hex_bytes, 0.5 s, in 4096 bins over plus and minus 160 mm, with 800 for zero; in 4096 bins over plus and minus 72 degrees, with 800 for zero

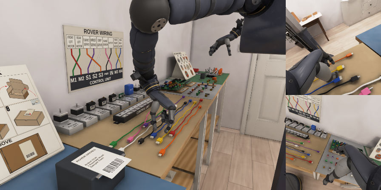R 492 46 1247, -19 94 -28, -84 0 55, 96, tips 15 -12 123, 21 106 124, 4 106 125, -13 107 122, -28 104 102. L 69 288 630, -13 96 -25, -88 0 47, 15, tips 15 -25 124, 15 -68 125, 6 -44 74, -10 -40 66, -21 -39 60. Base. Camera 335, 0 25 97, 100 -2 0

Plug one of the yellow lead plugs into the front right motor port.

8008008008008008000008008008008008008008008008008008008008008008007D47BF940809A317E6D57800800800800800800800800800800800800800800800800800800
